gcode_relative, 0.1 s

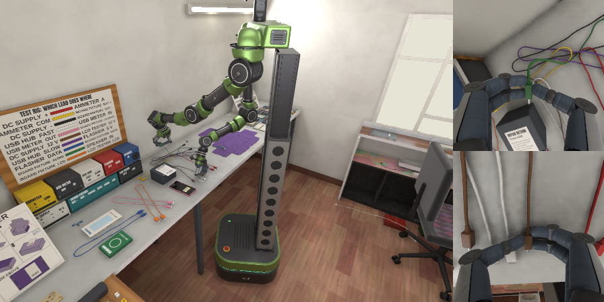R 337 -3 799, -4 -3 -100, -40 -92 4, 6, tips 0 -13 127, 12 11 130, -12 10 131. L 634 -121 943, 32 -15 -93, -87 -43 -23, 5, tips 0 12 128, 12 -10 130, -12 -10 131. Base. Camera 85 1298 1757, 6 -86 -50, -100 -8 2

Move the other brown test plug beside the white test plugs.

T1 G91 G1 X0.0 Y0.0 Z0.0 A0.0 B0.0 C0.0 S0.0
T1 M100 (index) 0.0 1.0 0.5
T1 M100 (middle) 0.0 1.0 0.5
T2 G91 G1 X0.0 Y0.0 Z0.0 A0.0 B0.0 C0.0 S0.0
